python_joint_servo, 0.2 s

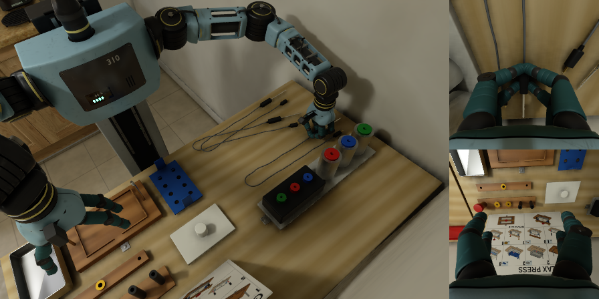R joints 129 27 -116 67 -56 98 125, 538 -185 316, 0 0 -100, 0 100 0, 112, tips 19 -66 131, 19 66 131, -19 66 131, -19 -66 131. L joints 67 73 -76 77 85 -80 1, 471 501 16, 0 0 -100, -100 4 0, 0, tips 19 4 126, 19 -4 126, -19 -13 130, -19 12 130. Torso joints 697. Base. Camera 834 -44 776, -53 27 -81, 56 82 -9
right.servo_j([2.253, 0.464, -2.021, 1.164, -0.980, 1.716, 2.176])
right.gripper.move(0.112)
right.move_thumb(0.019, -0.066, 0.131)
right.move_index(0.019, 0.066, 0.131)
right.move_middle(-0.019, 0.066, 0.131)
right.move_ring(-0.019, -0.066, 0.131)
left.servo_j([1.163, 1.280, -1.325, 1.350, 1.488, -1.404, 0.019])
left.gripper.move(0.000)
left.move_thumb(0.019, 0.004, 0.126)
left.move_index(0.019, -0.004, 0.126)
left.move_middle(-0.019, -0.013, 0.130)
left.move_ring(-0.019, 0.012, 0.130)
torso.move(0.697)
base.move(0.000, 0.000, 0.000)

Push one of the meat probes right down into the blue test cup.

right.servo_j([2.253, 0.463, -2.020, 1.163, -0.980, 1.717, 2.176])
left.servo_j([1.179, 1.288, -1.317, 1.361, 1.487, -1.430, 0.022])
left.move_thumb(0.018, -0.025, 0.102)
left.move_index(0.019, 0.037, 0.081)
left.move_middle(-0.019, 0.037, 0.075)
left.move_ring(-0.019, -0.037, 0.075)
